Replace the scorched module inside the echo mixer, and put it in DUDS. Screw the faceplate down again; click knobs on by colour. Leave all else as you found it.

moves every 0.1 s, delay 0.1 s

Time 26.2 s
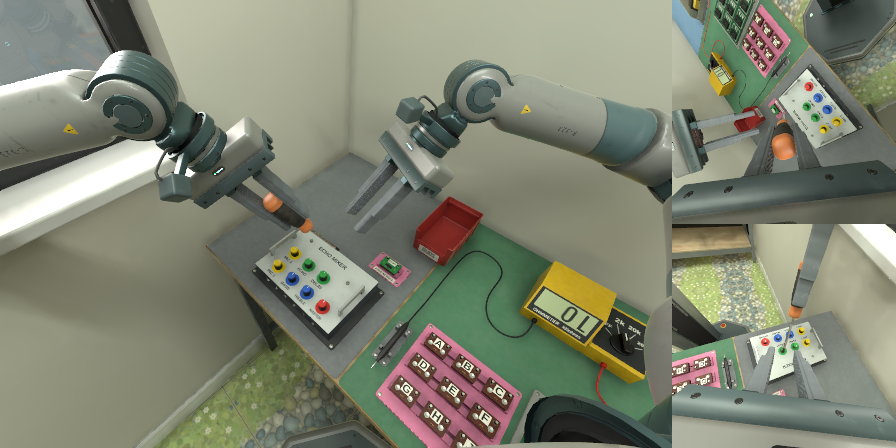C549 R506605336450585483461495592034e621564330 L478593330548587511415549481029e366547295 E488549

R468557494519474467500e401495555 L424500484495500520500
R469557495519474467500e394494548 L424503484496500520500
R473554496517477471500e401502535 L424504484496500520500
R480550497513483478500e423510521 L424505485496500520500
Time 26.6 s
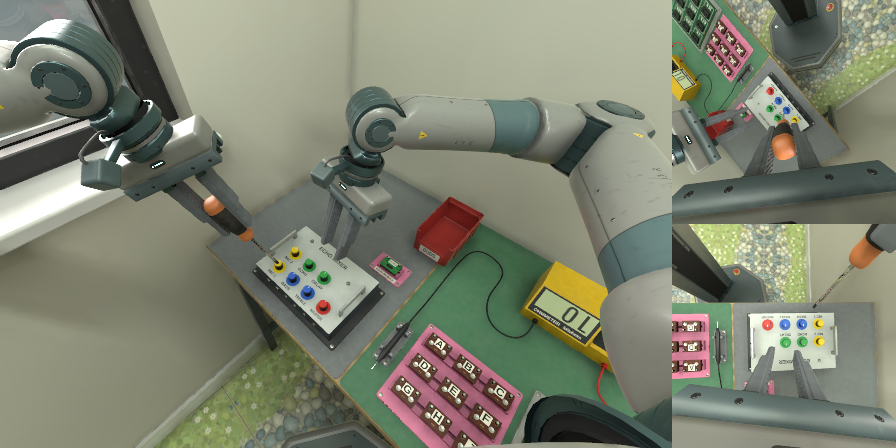C549 R497624334488599493434497575034e590563346 L454593325528596506407529479029e359540286 E488549

R488543499509489487500e452516509 L425504485495500520500
R495536499e477515503 L428505486495500520500
R500525499e491514499 L437503488496500517500
L451502491497500514500
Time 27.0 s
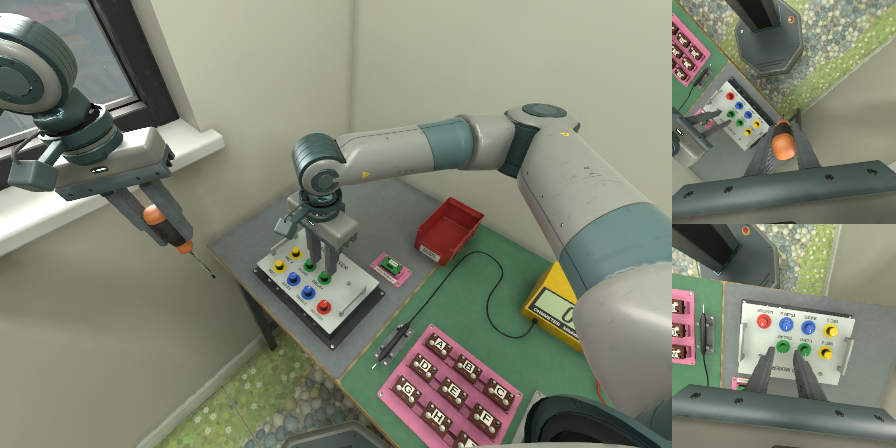C549 R494636334500600500427500569034e578567348 L431595321508600502403508478029e353537277 E488549

R501505499500500500500 L468501494498500509500
L484500496
hold
L499499499
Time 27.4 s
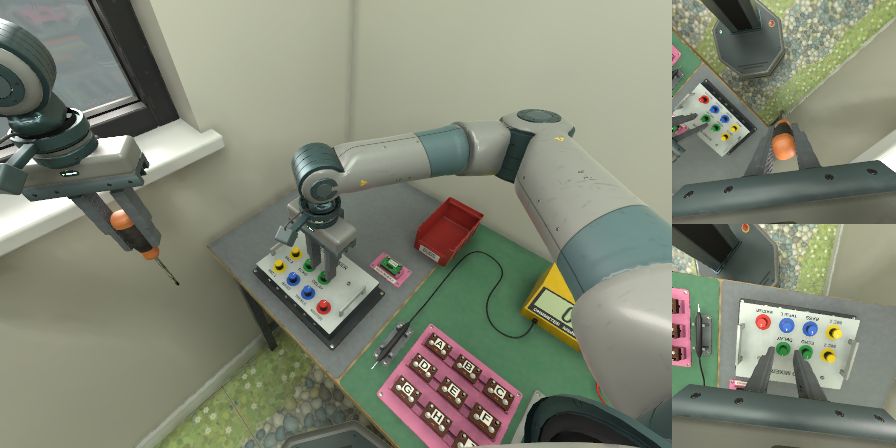C549 R494638334500600500427500569034e578569348 L423596320501600500403501478029e351537274 E488549

L500499499500500501500
hold
L501499499
hold
hold
L502499499
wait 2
